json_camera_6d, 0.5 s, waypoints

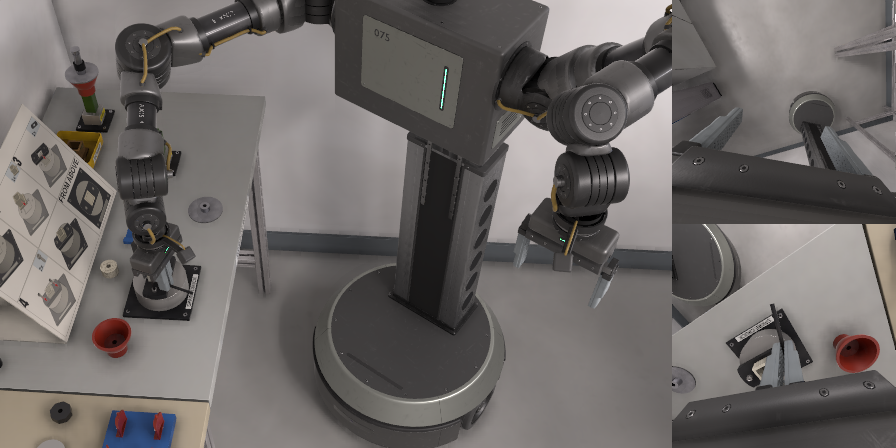R -339 116 1633, 3 69 72, -36 68 -64, 4. L 321 78 1189, 0 65 76, -80 -46 39, 110. Camera 1413, 0 -65 -76
{"right": {"position": [-0.339, 0.116, 1.633], "rotation": [0.932, 0.240, -0.270, -0.360, 0.683, -0.635], "gripper": 0.004}, "left": {"position": [0.321, 0.078, 1.189], "rotation": [-0.602, 0.603, -0.523, -0.798, -0.456, 0.393], "gripper": 0.110}}

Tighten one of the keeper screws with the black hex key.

{"right": {"position": [-0.344, 0.122, 1.627], "rotation": [0.781, 0.438, -0.445, -0.624, 0.567, -0.537], "gripper": 0.000}, "left": {"position": [0.321, 0.078, 1.190], "rotation": [-0.603, 0.603, -0.523, -0.798, -0.456, 0.393], "gripper": 0.110}}
